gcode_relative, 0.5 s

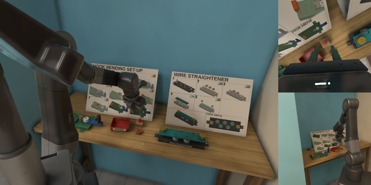R 286 -397 98, 16 -27 -95, -87 -49 -1, 40. Base. Camera -418 -97 659, 80 -35 -50, -39 -92 1

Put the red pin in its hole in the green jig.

G91 G1 X5.3 Y-12.3 Z-41.9 A-0.4 B0.3 C0.0 S40.4
